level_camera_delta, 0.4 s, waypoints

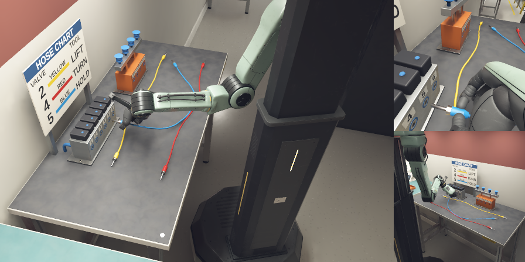R -237 925 996, -48 88 0, 26 14 96, 1, tips 22 41 129, 25 67 131, 8 55 75, -13 52 67. Base. Camera 976, 3 69 72, 100 -5 0

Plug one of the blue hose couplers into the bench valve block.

R500499501500500500499t502511494i502489493m500500499r500501498 B500500500
